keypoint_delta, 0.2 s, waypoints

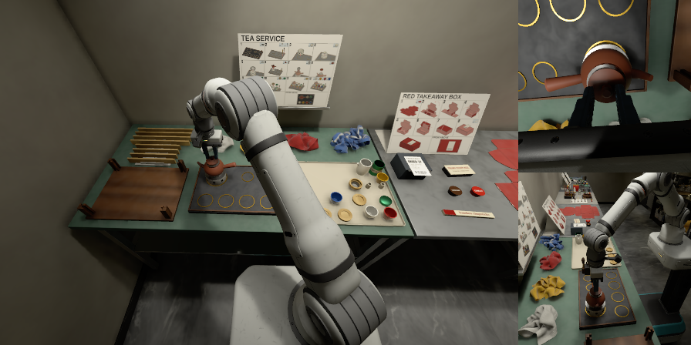R -196 637 605, 1 100 -1, -100 1 4, 26. Base. Camera 806, 0 78 63, 100 0 0

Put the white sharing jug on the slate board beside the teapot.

R529477501538501500458500501 B501500500
